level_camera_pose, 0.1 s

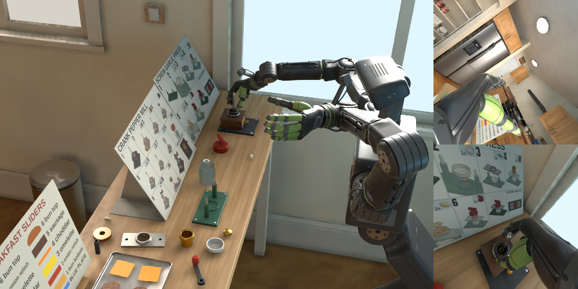R 76 1195 2045, -35 93 -15, -39 0 92, 42, tips 15 18 124, 24 75 125, 7 76 125, -10 40 64, -22 39 58. L 139 754 1268, -98 -17 13, 11 9 99, 96, tips 15 12 123, 21 -106 124, 4 -106 125, -13 -107 122, -28 -104 102. Base. Camera 1291, 0 56 83, 100 -1 0
R519799761465593485461500592042t500500500i500500500m500500500r500500500l500500500 L535689567402483513511509599096t500500500i500500500m500500500r500500500l500500500 B500500500

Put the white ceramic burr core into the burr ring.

R519791761465593485461500592042i500499500r500500501l500500501
